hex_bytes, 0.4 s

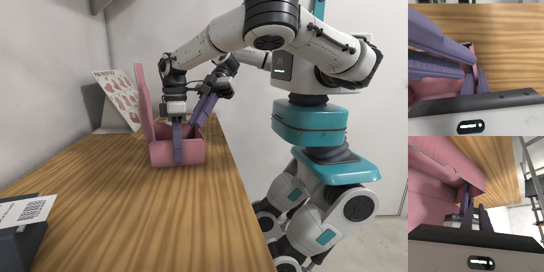R -25 163 653, -42 62 -66, 78 -12 -61, 15. L -79 261 626, 0 100 -5, 15 -5 -99, 11. Base. Camera 290, 0 30 95, 100 1 0

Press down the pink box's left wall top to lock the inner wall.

90F8469177BB78A7A3EDF8068008017EF80A804EDD800800800
